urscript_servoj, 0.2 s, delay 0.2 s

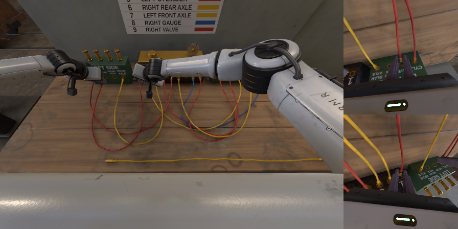R joints 86 -5 -113 60 -119 33 -81, 640 158 65, 57 42 -71, -1 87 50, 14. L joints 90 56 -110 88 -119 45 -132, 637 373 64, 57 6 -82, -1 100 7, 14. Torso joints 382. Base. Head 0 57. Camera 140 0 517, 54 0 -84, 0 -100 0
servoj([1.5037, -0.0947, -1.9784, 1.0463, -2.0803, 0.5734, -1.4130]) # right
rq_move(226) # right
servoj([1.5652, 0.9756, -1.9149, 1.5293, -2.0814, 0.7883, -2.3115]) # left
rq_move(226) # left
set_torso([0.382])
set_base([0.000, 0.000, 0.0000])
set_head([0.0015, 1.0005])

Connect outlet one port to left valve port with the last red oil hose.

servoj([1.4922, -0.1117, -1.9761, 0.9870, -2.0321, 0.5564, -1.4753]) # right
rq_move(254) # right
servoj([1.5594, 0.9486, -1.9093, 1.4839, -2.0616, 0.7804, -2.3332]) # left
rq_move(254) # left
set_base([0.000, 0.000, 0.0001])
set_head([0.0015, 0.9990])
